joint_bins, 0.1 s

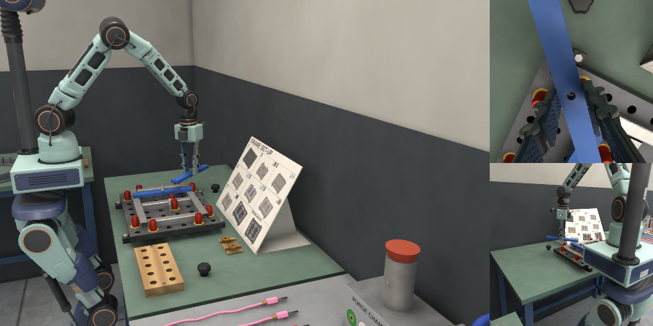R joints 19 34 24 109 -20 41 -26, 499 3 926, 1 0 -100, 68 -74 0, 30. Torso joints 390. Base. Camera 144 -1626 1454, 32 90 -29, 94 -34 -1

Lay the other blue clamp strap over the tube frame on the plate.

139 122 128 136 130 125 131 1 128 128 128 128
